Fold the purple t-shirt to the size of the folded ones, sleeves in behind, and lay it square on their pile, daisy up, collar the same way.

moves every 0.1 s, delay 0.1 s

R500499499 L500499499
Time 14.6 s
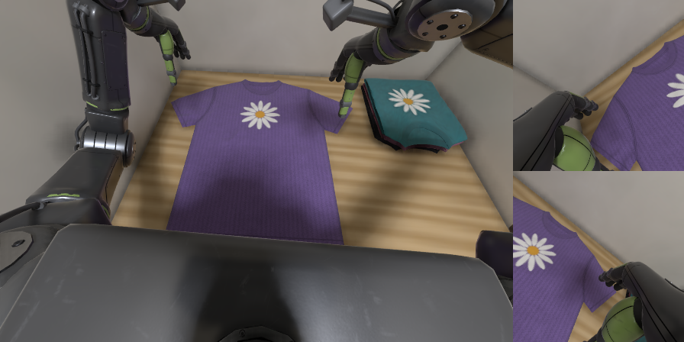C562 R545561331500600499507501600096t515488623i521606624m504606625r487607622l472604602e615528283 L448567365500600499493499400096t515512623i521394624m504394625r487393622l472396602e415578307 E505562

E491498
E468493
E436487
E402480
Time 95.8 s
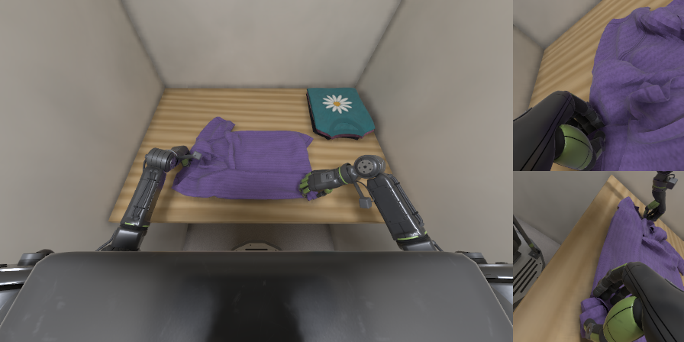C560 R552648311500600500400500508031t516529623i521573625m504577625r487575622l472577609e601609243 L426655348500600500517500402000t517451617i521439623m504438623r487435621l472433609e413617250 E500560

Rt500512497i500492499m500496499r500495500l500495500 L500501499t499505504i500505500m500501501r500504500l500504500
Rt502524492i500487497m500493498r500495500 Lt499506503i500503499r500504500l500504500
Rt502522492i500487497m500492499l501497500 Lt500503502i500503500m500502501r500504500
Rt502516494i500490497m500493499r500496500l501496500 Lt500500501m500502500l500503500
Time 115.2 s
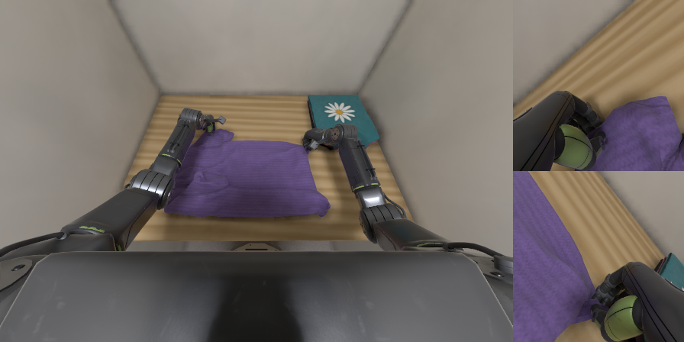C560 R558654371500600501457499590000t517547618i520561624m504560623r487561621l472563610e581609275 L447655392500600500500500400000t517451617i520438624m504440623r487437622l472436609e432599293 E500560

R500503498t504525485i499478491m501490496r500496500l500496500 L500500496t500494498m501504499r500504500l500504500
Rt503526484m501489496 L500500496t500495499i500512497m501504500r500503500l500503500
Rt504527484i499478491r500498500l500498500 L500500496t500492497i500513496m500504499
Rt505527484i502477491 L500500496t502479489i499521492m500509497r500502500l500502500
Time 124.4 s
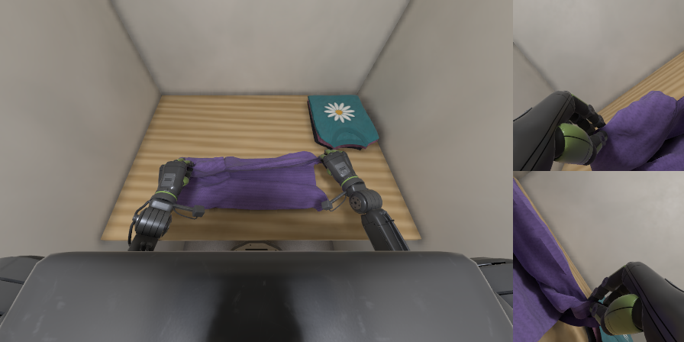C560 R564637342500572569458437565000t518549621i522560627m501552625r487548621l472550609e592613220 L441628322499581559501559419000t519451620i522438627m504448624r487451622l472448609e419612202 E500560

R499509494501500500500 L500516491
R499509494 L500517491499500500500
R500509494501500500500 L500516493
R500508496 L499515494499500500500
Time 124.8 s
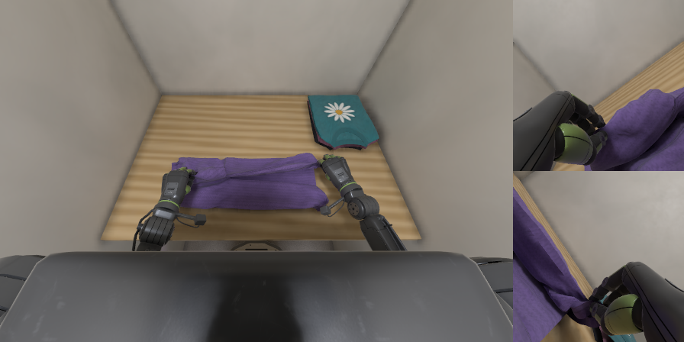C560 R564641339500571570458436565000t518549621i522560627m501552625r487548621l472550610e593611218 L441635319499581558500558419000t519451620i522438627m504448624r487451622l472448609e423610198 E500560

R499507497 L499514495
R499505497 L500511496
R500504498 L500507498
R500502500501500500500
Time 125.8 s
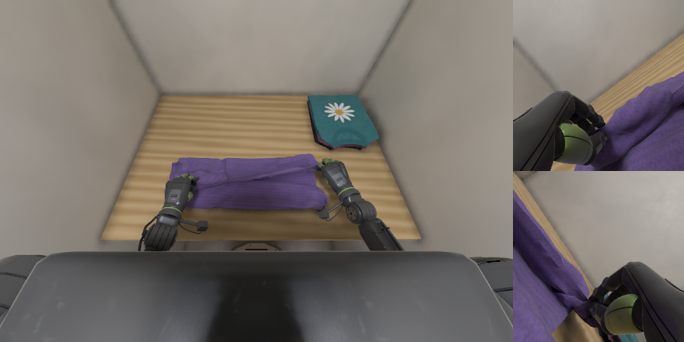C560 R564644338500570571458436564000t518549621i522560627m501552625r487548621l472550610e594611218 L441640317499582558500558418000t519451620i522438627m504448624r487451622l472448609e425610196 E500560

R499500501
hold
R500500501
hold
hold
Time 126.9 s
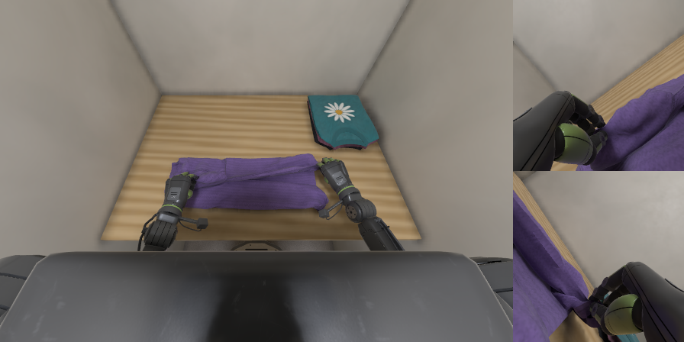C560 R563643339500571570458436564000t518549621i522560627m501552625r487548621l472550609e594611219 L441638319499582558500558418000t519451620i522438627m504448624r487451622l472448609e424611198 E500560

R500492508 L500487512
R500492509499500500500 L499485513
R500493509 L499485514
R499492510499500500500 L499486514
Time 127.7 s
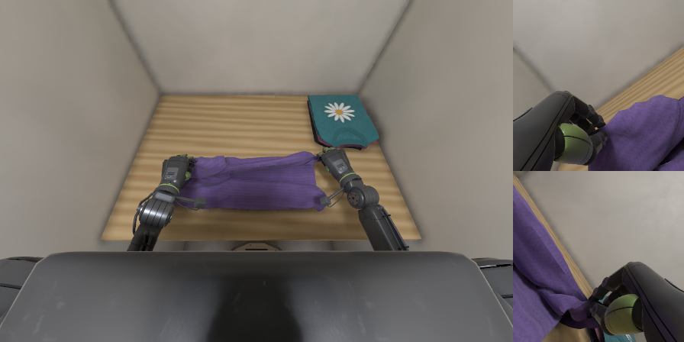C560 R563637347499573568458438566000t518549621i522560627m501552625r487548621l472550609e590615225 L441626331500582558501558418000t519451620i522438627m504448624r487451622l472448609e417615212 E500560

R499494511498500500500e497503511 L499488516
R500494511 L499490517
R500495511499500500500 L500490517
R499496512498500500500 L500491518
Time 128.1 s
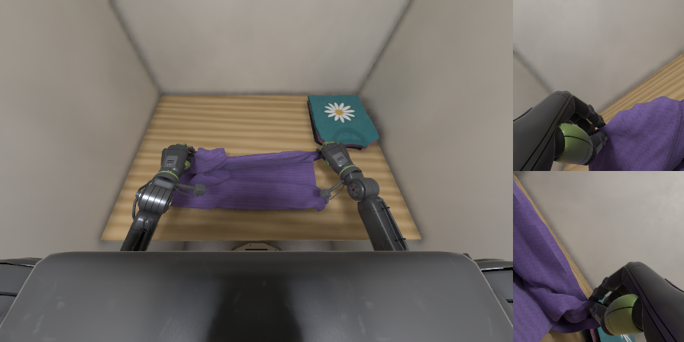C560 R563635351499575566457440568000t518549621i522560627m501552625r487548621l472550609e589616230 L441622338500582558500558418000t519451620i522438627m504448624r487451622l472448609e415617222 E500560

R499496512 L499493519
R500497512499500500500 L499496519
R500498512498500500500 L499497519499500500500
R500498512 L500498519
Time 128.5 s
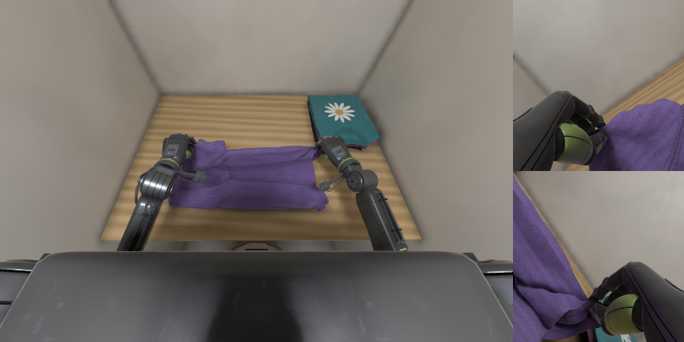C560 R563634357499577564457442569000t518549621i522560627m501552625r487548621l472550609e589617236 L441620347500582557500557418000t519451620i522438627m504448624r487451622l472448609e414618232 E500560

R500499512499500500500 L500499519499500500500
R500499512498500500500 L500499519499500500500
R499499512 L499498519499500500500
R499499512499500500500 L499498519499499500500
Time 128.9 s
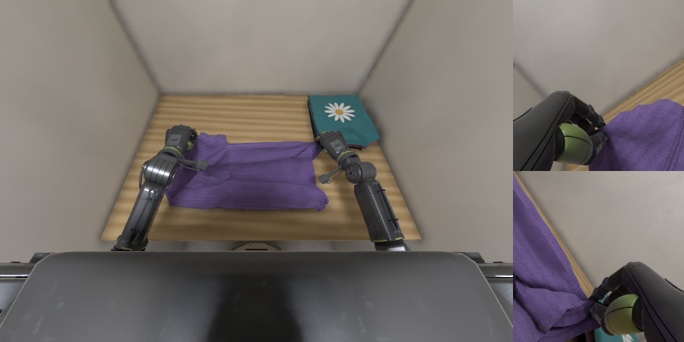C560 R563634363499578562457443571000t518549621i522560627m501552625r487548621l472550610e588617243 L441620355500583556500556417000t519451620i522438627m504448624r487451622l472448609e414618241 E500560

R500499512499500500500 L499499518498499500500
R500499512499501500500 L500499518
R500499511499501500500 L500498519499500500500
R499499511499500500500 L499498519499500500500
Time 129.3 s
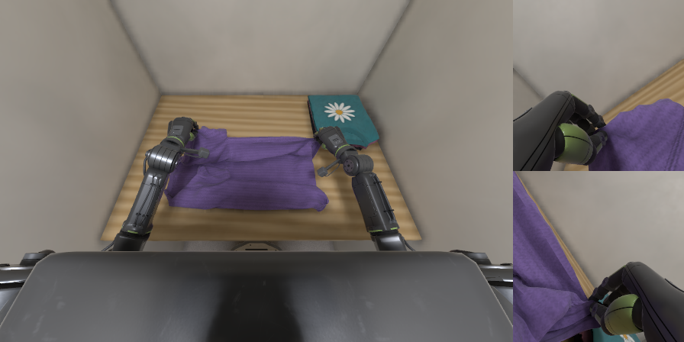C560 R563634368500579561458445572000t518549621i522560627m501552625r487548621l472550610e587617248 L441620364499584554501554416000t519451620i522438627m504448624r487451622l472448609e415617250 E500560

R499500512498500500500 L499498519499500500500
R500500511498500500500 L499499518499500500500
R499502508 L500503513
R499505504501500500500 L500507507501500500500
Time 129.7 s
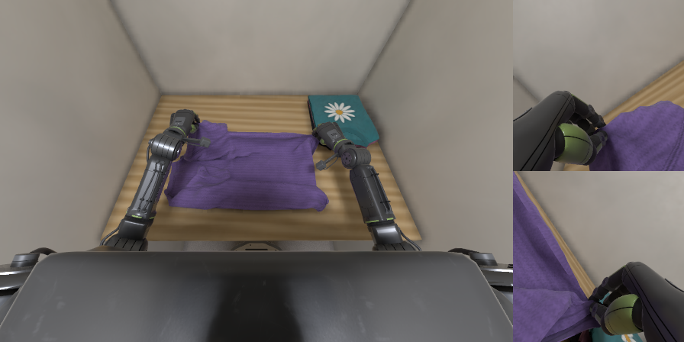C560 R562635373500581559458447573000t518549621i522560627m501552625r487548621l472550610e586616253 L441621371499585552500552415000t519451620i522438627m504448624r487451622l472448609e416616257 E500560

R499507498503500500500 L500512500503500500500
R499508494504500500500 L500516495504500500500
R499507492505500500500 L501517491505500500500
R499505491505500500500 L501516488506500500500
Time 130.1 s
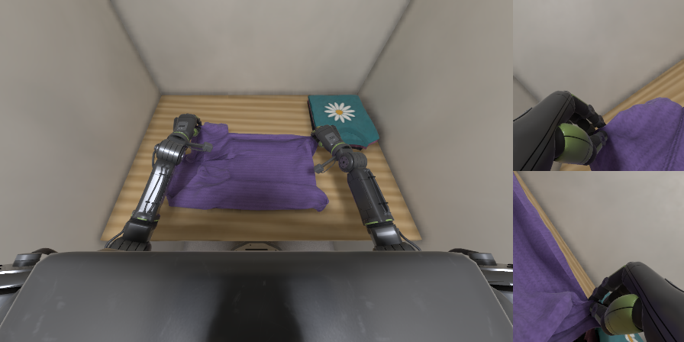C560 R562639372500577563458443570000t518549621i522560627m501552625r487548621l472550610e587616251 L441628371499582557500557418000t519451620i522438627m504448624r487451622l472448609e419618252 E500560

R500504488504500500500 L501511484505500499500
R500502487504500500500 L501508481505500500500
R499500488504500500500 L501505480505500500500e503504477
R500500488503500500500 L500505480504500500500e503503477
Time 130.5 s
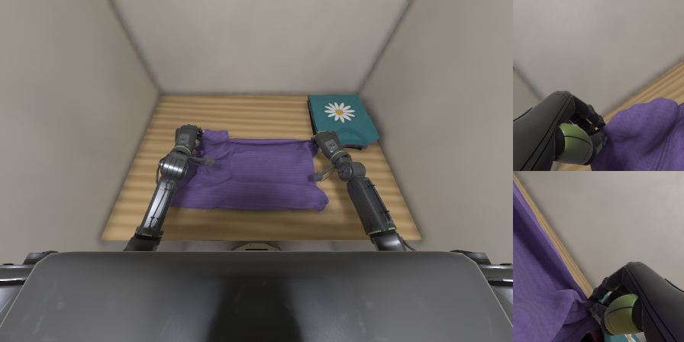C560 R562640367499574568458438566000t518549621i522560627m501552625r487548621l472550609e589616245 L441632364500578563501563422000t519451620i522438627m504448624r487451622l472448609e422621242 E500560

R500500489503500499500 L500504480504500500500
R500501489503500499500 L501505480504500500500
R500502489502500500500 L501506480503500500500
R500502489502500501500 L500508481503500500500
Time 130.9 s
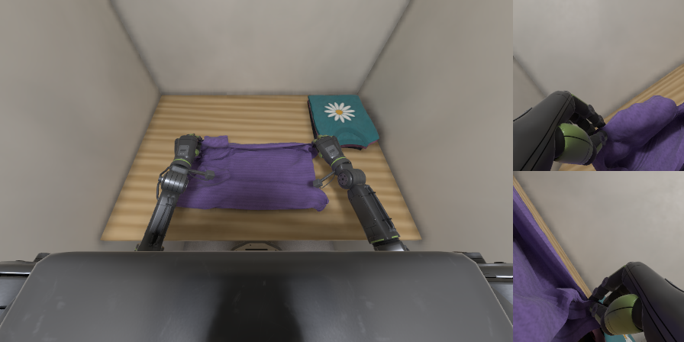C560 R562641363500571571457436564000t518549621i522560627m501552625r487548621l472550610e590616241 L441634355499574567500567426000t519451620i522438627m504448624r487451622l472448609e425622232 E500560

R499502489502500500500 L500508482l500501500
R500503489502500500500 L500510482502500500500
R500504490502500500500 L499511482502500500500
R500506491502500500500 L499511483
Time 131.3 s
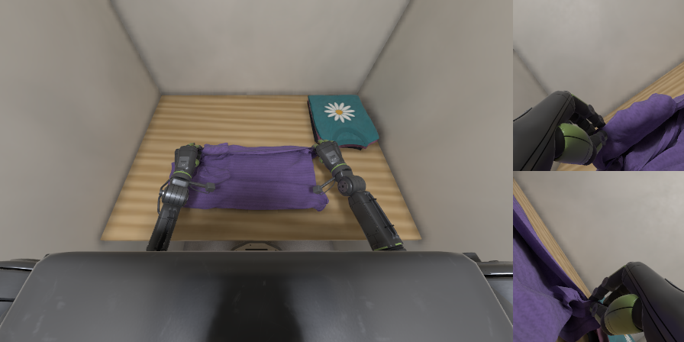C560 R562643358500569573458434562000t518549621i522560627m501552625r487548621l472550609e592615237 L441638348499572569500569428000t519450620i522438627m504448624r487451622l472449609e429622223 E500560

R499505492502500500500 L500510485501500500500
R499505493 L500509488502500500500
R500503495501500500500 L500507491
R500502497 L500505494
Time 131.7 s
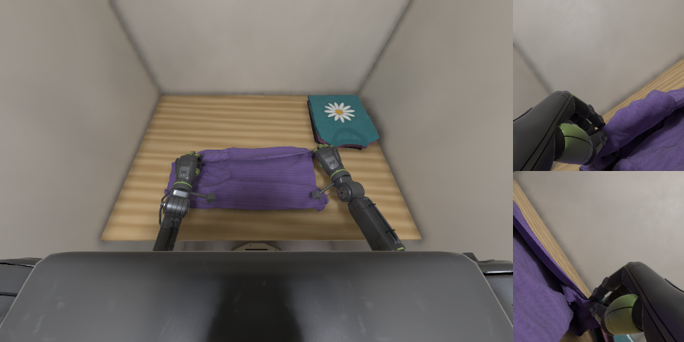C560 R562645356500567574458433561000t518549621i522560627m501552625r487548621l472550610e592615235 L441642343499571571500571429000t519450620i522438627m504448624r487451622l472449609e432621218 E500560

L499502497
R499500499 L499500499
hold
hold
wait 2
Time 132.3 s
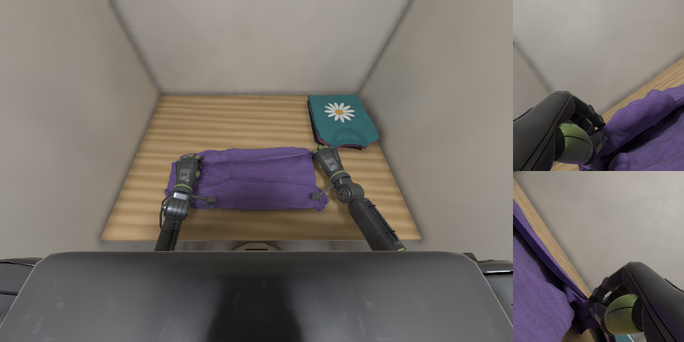C560 R562645355500567574458433561000t518549621i522560627m501552625r487548621l472550610e593614234 L441643342499571571500571429000t519450620i522438627m504448624r487451622l472449609e433621216 E500560

R500499498 L500500498501500500500
R500500496501500500500 L500501496
R499501494 L499501494501500499500
R498501492 L499501493
R498501491501500500500 L500502491501500500500
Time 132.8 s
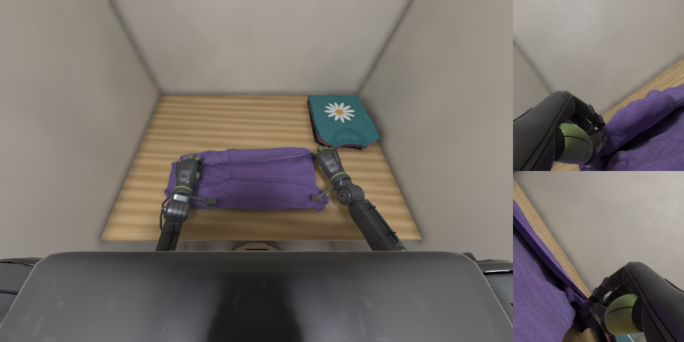C560 R562646353500567575458432560000t518549621i522560627m501552625r487548621l472550610e593614232 L441644340500570571501571430000t519450620i522438627m504448624r487451622l472449609e435620214 E500560

R499502490 L500503490502500500500
R499502489501500500500 L500503490502500500500
R499501490502500500500 L499503491502500500500
R498502491 L499503492
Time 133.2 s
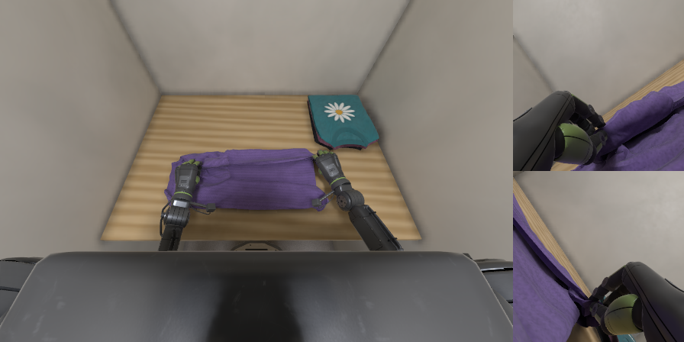C560 R561647349500565576458431559000t518549621i522560627m501552625r487548621l472550610e594613229 L442645336500568573500573432000t519450620i522438627m504448624r487451622l472449609e438620211 E500560

R498502492 L500503492501500500500
R499501494 L500502494501500500500
R499501496501500500500 L499501496
R500500498
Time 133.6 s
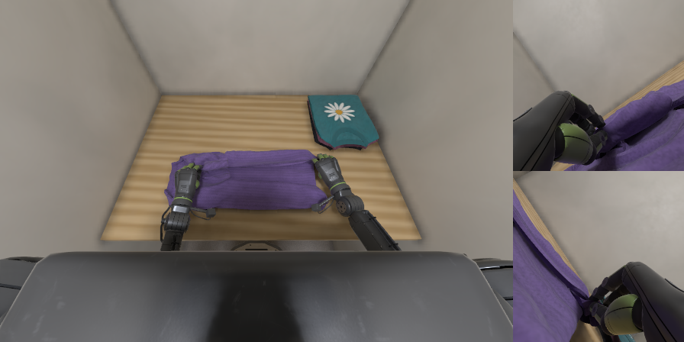C560 R561647346500564576458431558000t518549621i522560627m501552625r487548621l472550610e594613227 L442646334499567574500574433000t519450620i522438627m504448624r487451622l472449609e439619208 E500560

hold
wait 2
Rt503528482i497472487m503491495r500501500l500501500 Lt502474483i497529487m501507496r500499500l500499500
Rt500512494i498483493m503498498r500506501l500506500 Lt499490495i498518493m501500499r500494500l500494500
Rt498491502i499497497m502506500r500512501l499513501 Lt497510503i498505497m500493501r500488500l500490500
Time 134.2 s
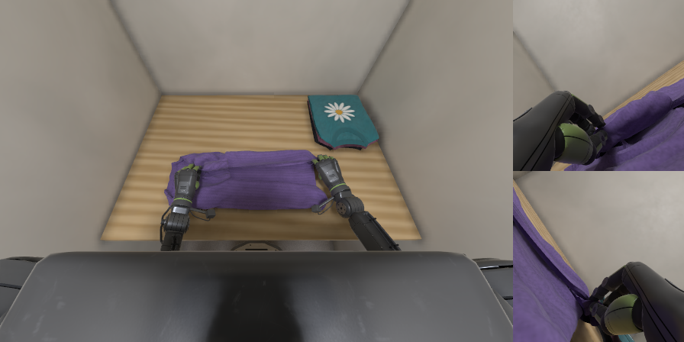C560 R561648346500564577458430558000t518549621i522560627m502552625r487549621l472551609e594613226 L441646333499567574500574433000t519450620i523438627m504448624r487450622l472449609e439619208 E500560

Rt497483503i499502498m501509500r501509500l500510500 Lt496518504i498500498m500490501r500489500l500489500
Rt497480504m501509500r500508500 Lt496520505m500490502r500492500l501493500
Rm501505500l501504499 Lt497514502l500495500
Rt500496501m500501500r500503500 Lt499504500m500499500l500498500
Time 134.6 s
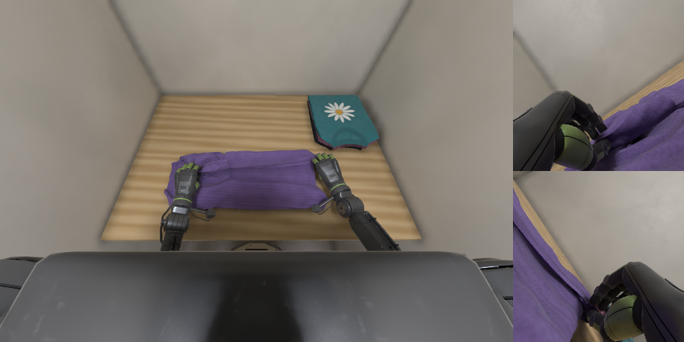C560 R561648346500564577458430558015t515532624i521562625m504562625r488561622l472562610e594613226 L441646333499567574500574433015t515468625i521438625m504438625r487438622l473437609e439619208 E500560

Rt500501500 Lt500499500m500501500
R499499500t500495500i500507500m500506500r500507500l500507500 L500499500t501504500i500493500m500494500r500493500l500493500
R499498500r500507500 L500498500
R499497500t500492500i500508500m500508500r500508500l500508500 L500497500t500507500i500492500m500492500r500492500l500492500
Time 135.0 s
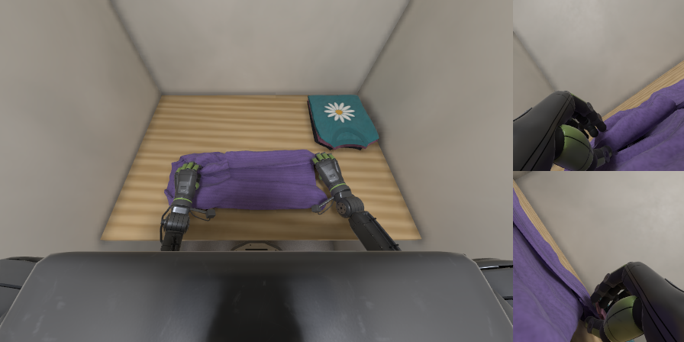C560 R561648346500564577458430558023t515528625i521566625m504566625r487566622l473568609e594613226 L441646333499567574500574433023t515472625i521434625m504434625r487434622l472432610e439619208 E500560

R500497500 Lm500496500r500496500
R500497500 L500498500
hold
hold
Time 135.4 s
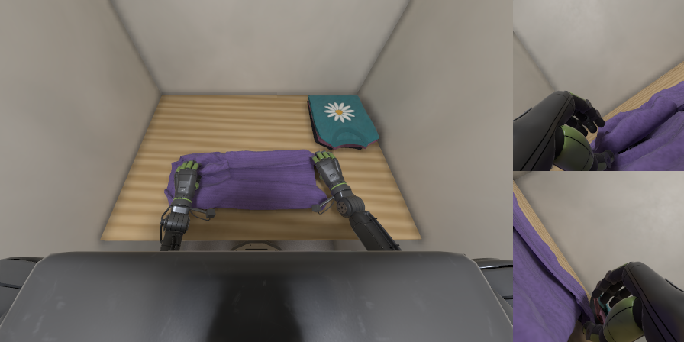C560 R561647346500564577458430558034t515522624i521572625m504572625r488572622l473574609e594613226 L442645333499567574500574433034t515477625i521428625m504429625r487428622l472426609e439619208 E500560

hold
R500500496 L499499496
R501499491499500499500 L499499491
R502498486 L499499486
R502498482499500500500 L500499482
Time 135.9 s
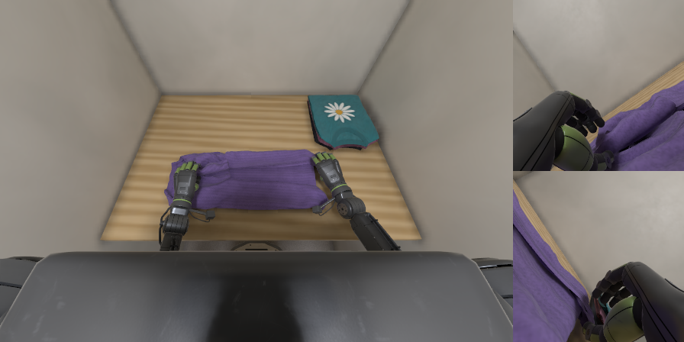C560 R561646343500565576457431558034t515522624i521572625m504572625r488572622l473574609e594612223 L441645331500567574500574433034t515477625i521428625m504429625r487428622l472426609e439617204 E500560

R503497478498500500500 L500497478
R502495479497499500500 L500496476
R500491488494497498500 L501493479496497498500
R498488497490495496500 L503490484491494496500t500501500
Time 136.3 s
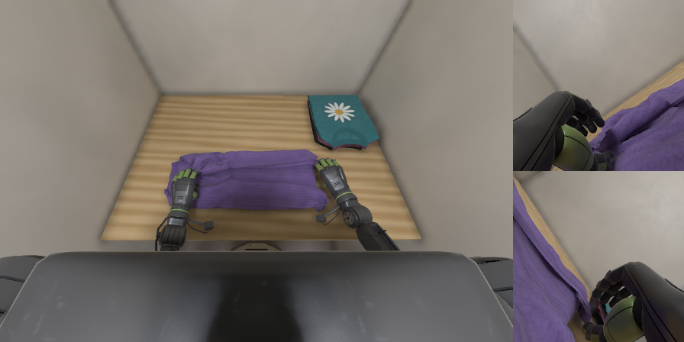C560 R563646335500567575457433560034t515522624i521572625m504572625r488572622l473574609e596609216 L442644322499567574500574433034t515478625i521428625m504429625r487428622l472426609e441614198 E500560

R494484502488493496500e499502504 L505487488488493495500
R491480503487492496500e497505508 L506483490487493495500
R488477502488493495500e496506513 L508480492488494495500
R487475502489494495500r500501500e499505517 L509479494489494496500m500499500r500499500l500499500e505500500
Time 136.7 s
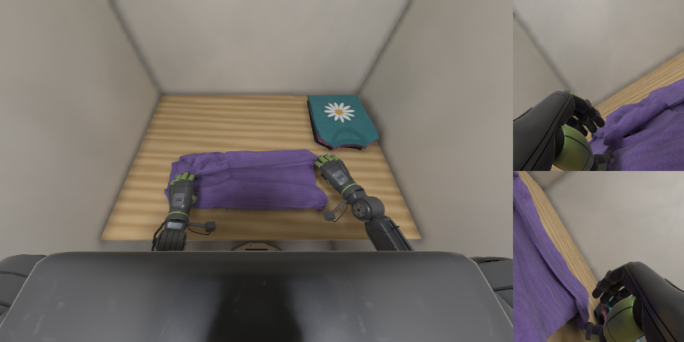C560 R560638334497579561446448566035t515522624i521572625m504572625r488572622l473574609e595611219 L444637315497580561514560421035t515478625i521428625m504429625r487428622l472426609e444610192 E500560

R486475502490494496500e501504521 L509479495490494496500e503503504
R486475502491495497500e503503524 L509478496491495496500e500506508
R485476502492495497500e504502527 L509479498492496497500e499508512
R485476502492495497500 L508483499493496498500e504508513
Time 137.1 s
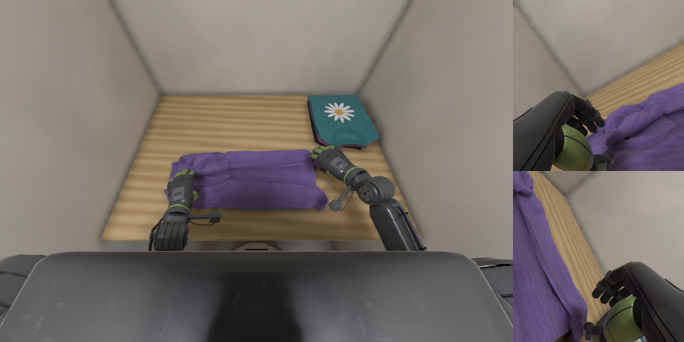C560 R554628334498587549437461567035t515522624i521572625m504572625r488573622l473574609e596612229 L448628312498587549524548415035t515478625i521428625m504428625r487427622l472425609e445612195 E500560

R484476502492496497500 L504490500e506505509
R485477501493497498500 L501496500499499499500e503502503
R491486500496498499500
R496495500 L499500500
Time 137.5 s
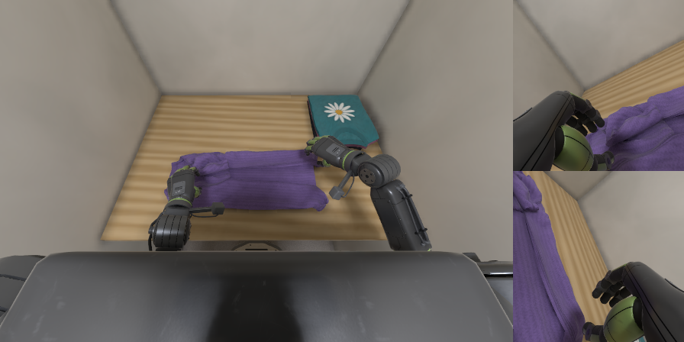C560 R548618334499592539432470567035t515522624i521572625m504572625r488573622l473574609e597612240 L450625312498590544528543414035t515478625i521428625m504428625r487427622l472425609e446614197 E500560

hold
hold
B500500501
B500502509
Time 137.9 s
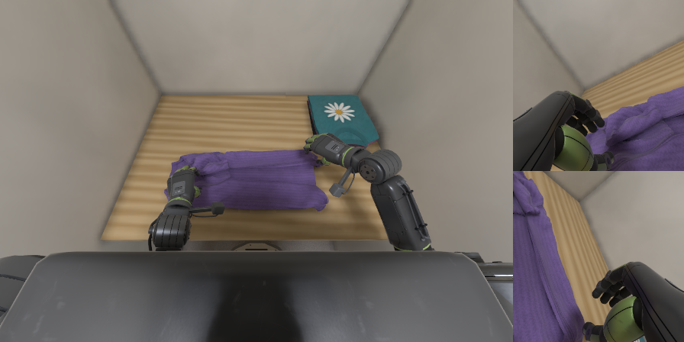C560 R548618334499592539432471567035t515522624i521572625m504572625r488573622l473574609e597612241 L450625312498590544528543414035t515478625i521428625m504428625r487427622l472425609e446614197 E500560

B498506523
B496511539
B495514552
B494517562
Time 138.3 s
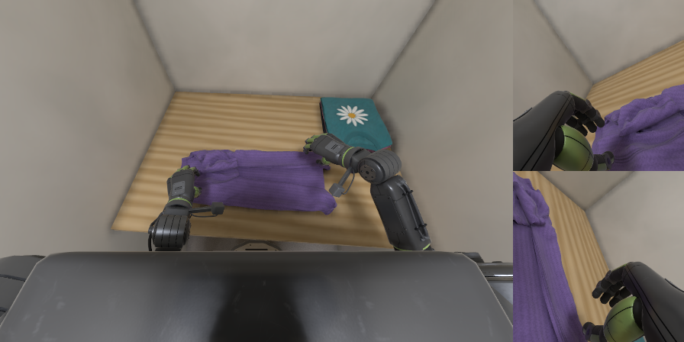C560 R547618334499592539432471567035t515522624i521572625m504572625r488573622l473574609e596612241 L449625312498590544528543414035t515478625i521428625m504428625r487427622l472425609e445614197 E500560

B494518567
B494518568
B494518566
B494516559
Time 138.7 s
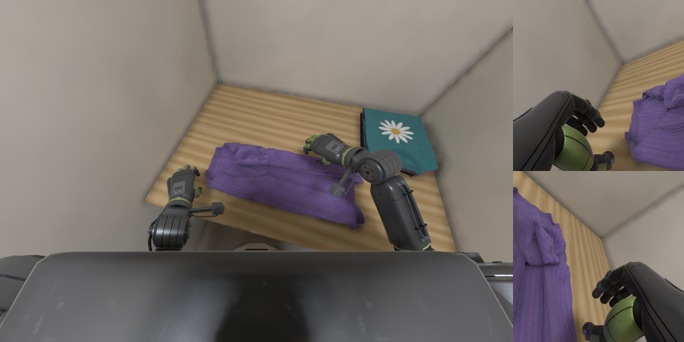C560 R548618334499592539432471567035t515522624i521572625m504572625r488573622l473574609e597612241 L450625312498590544528543414035t515478625i521428625m504428625r487427622l472425609e446614197 E500560

B495513549
B497509534
R501499500 B499505518
hold
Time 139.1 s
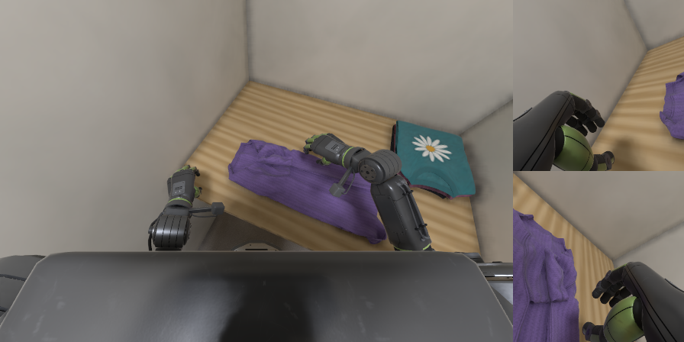C560 R548618334499592539432471567035t515522624i521572625m504572625r488573622l473574609e598612241 L450625312499590545528543414035t515478625i521428625m504428625r487427622l472425609e447614198 E500560

hold
hold
hold
hold
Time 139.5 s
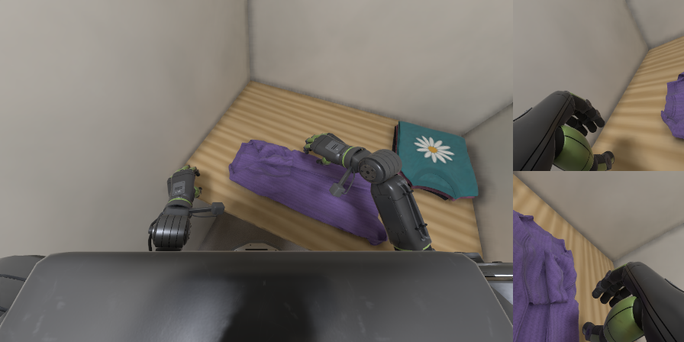C560 R548618334499592539432471567035t515522624i521572625m504572625r488573622l473574609e597612241 L450625312498590544528543414035t515478625i521428625m504428625r487427622l472425609e446614197 E500560

hold
L500500500
L503501502499500498500
L509503506498501495500e497505509
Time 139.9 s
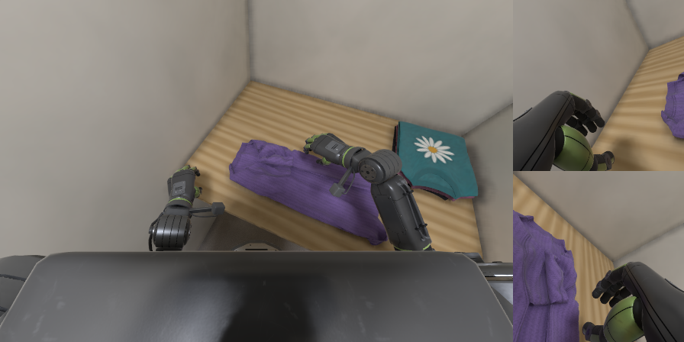C560 R548618334499592539432471567035t515522624i521572625m504572625r488573622l473574609e597612241 L450625312499590544528542414035t515478625i521428625m504428625r487427622l472425609e447614198 E500560

L516504510498501493500e494509516
L523505512496501491500e493511522
L529507514494502489500e492513529
L533507515493503488500e491514535
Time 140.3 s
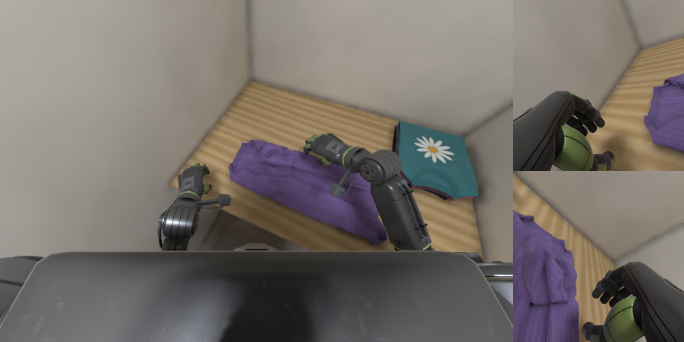C560 R548618334499592539432471567035t515522624i521572625m504572625r488573622l473574609e597612241 L461628317512591539531533411035t515478625i521428625m504428625r487427622l472425609e444619207 E500560

L535508515491503489500e490514541
L535507514490502490500e488512547
L533507513489501492500e487509550
L529508512487500495500e487505553
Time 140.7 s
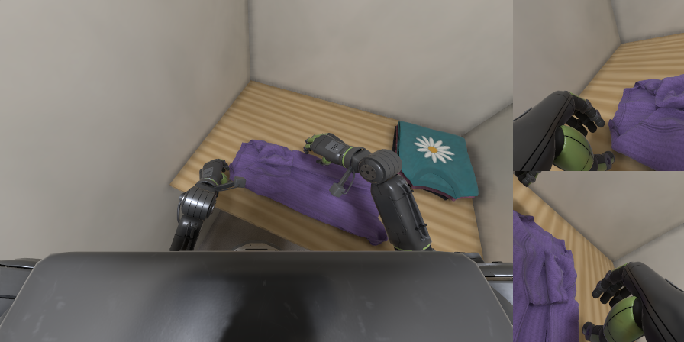C560 R548618334499592539432471567035t515522624i521572625m504572625r488573622l473574609e597612241 L477631323527593525533516407035t515478625i521428625m504428625r487427622l472425609e439624227 E500560

L523507510487499499500e488500555
L515506509488497502500e487497554
L507505508489495505500e487493553
L499504508490493507500e488489550
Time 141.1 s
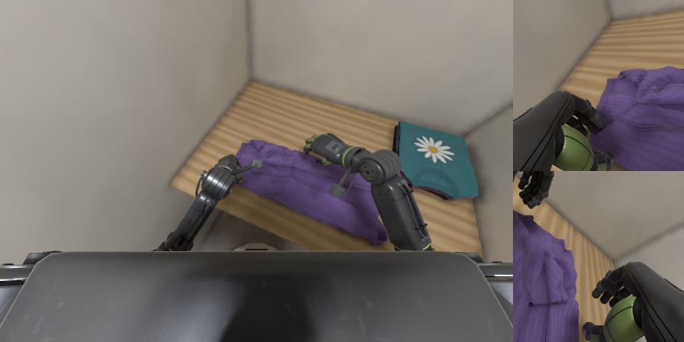C560 R548618334499592539432471567035t515522624i521572625m504572625r488573622l473574609e597612240 L485635326524597509537499407035t515478625i521428625m504428625r487427622l472425609e433622250 E500560

L492502509492491509500e489487545
L487499509494490510500e490485541
L484497508495490510500e491485535
L484496507497491509500e492486528
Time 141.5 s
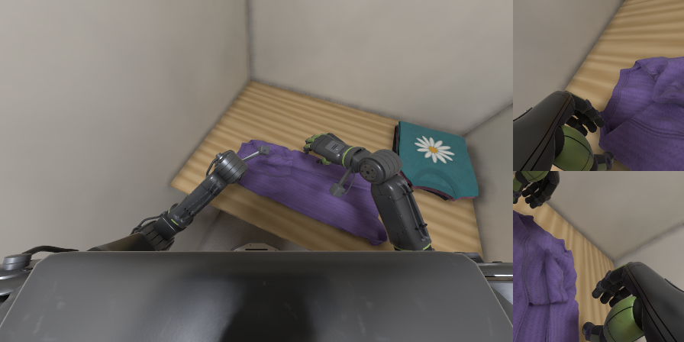C560 R548618334499592539432471567035t515522624i521572625m504572625r488573622l473574609e597612240 L480635330509600501550496414035t515478625i521428625m504428625r487427622l472425609e429616268 E500560

L486496506498492507500e494488523
L489496504499494505500e496490516
L492497502500496504500e497494510
L496497501500498502500
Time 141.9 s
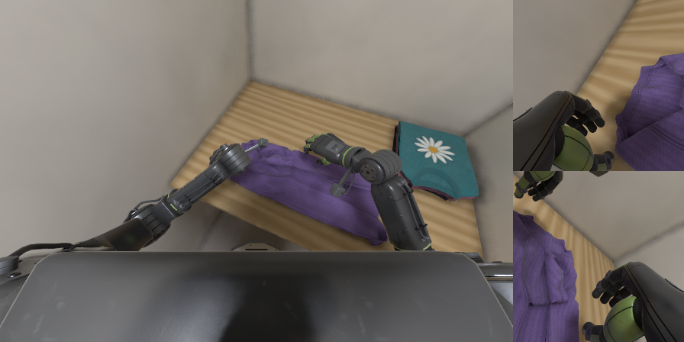C560 R548618334499592539432471567035t515522624i521572625m504572625r488573622l473574609e597612240 L475634332500600500558500419035t515478625i521428625m504428625r487427622l472425609e427612275 E500560

hold
hold
hold
L499500499
Rt500499500i500501500m500501500l500501500 Li500499500
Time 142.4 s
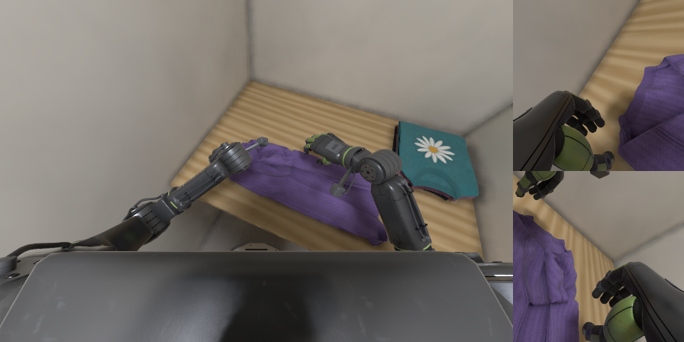C560 R548618334499592539432471567035t515522624i521572625m504572625r488573622l473574609e597612240 L475634332500600500559500419035t515478625i521428625m504428625r487427622l472425609e427612275 E500560

R497499502
R493499505500499499500
R488499509499499499500
R484499513498498498500r500501500 Lt500501500r500499500l500499500
